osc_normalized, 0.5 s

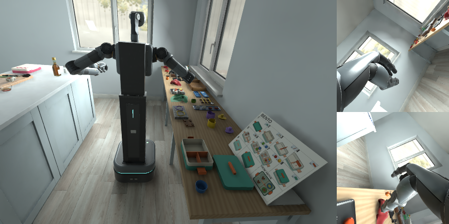R 485 -388 196, 65 1 -76, 51 74 44, 59, tips 17 -6 124, 28 96 125, 6 44 75, -13 40 67. L 488 381 205, 67 -1 -74, -67 43 -61, 13, tips 17 -32 124, 25 -62 124, 6 -62 124, -13 -40 66. Base. Camera -1352 -156 669, 88 -10 -46, -7 -99 8

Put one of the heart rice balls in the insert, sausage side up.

[-0.092, -0.036, -0.146, -0.340, 0.224, 0.610, -0.05, 0.001, -0.024, -0.003, 0.002, -0.004, -0.003, 0.000, 0.003, 0.001, 0.000, 0.000, -0.001, 0.000, 0.000, 0.000, 0.000, 0.000, 0.000, 0.73, 0.000, 0.000, 0.000, 0.000, 0.000, 0.000, 0.000, 0.000, 0.000, 0.000, 0.000, 0.000, 0.000, 0.000, 0.000]
